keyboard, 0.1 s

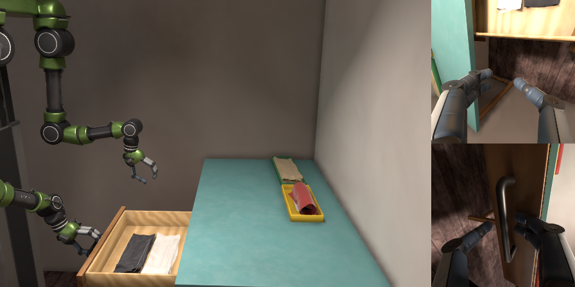R -459 774 1231, 88 47 -5, 47 -88 -2, 36, tips 0 -27 145, 12 26 146, -12 26 147. L -298 608 1516, 53 85 -3, -85 53 5, 36, tips 0 27 145, 12 -26 146, -12 -26 146. Base. Camera 1491, 0 28 96, 100 1 0

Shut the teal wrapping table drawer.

R> x8
